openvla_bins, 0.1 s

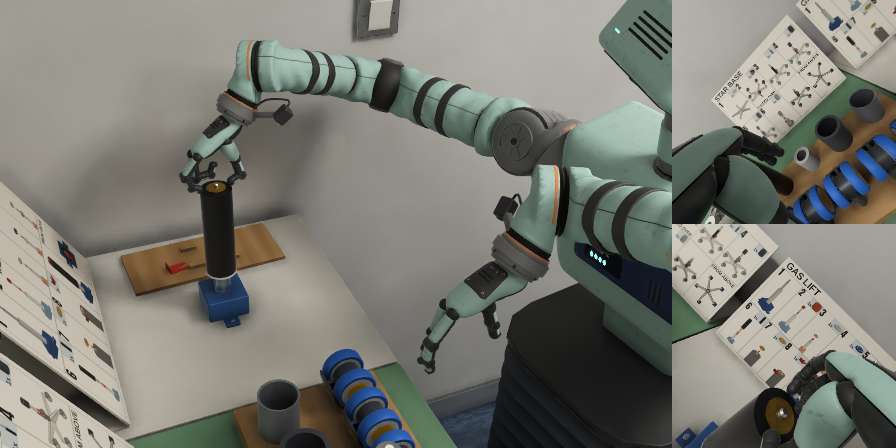R -186 -53 1202, 4 87 49, -88 26 -39, 25, tips 13 13 90, 13 66 91, 5 37 61. L 145 141 900, -3 83 56, 87 -26 42, 81, tips 13 10 103, 18 -89 104, 3 -89 105. Base. Camera 873, 3 -83 -56

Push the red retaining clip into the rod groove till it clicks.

128 128 127 128 128 128 79 128 128 128 128 128 128 128 128 128 128 128 128 128 128 128 255 128 128 128 128 128 128 128 128 128 128 128 128
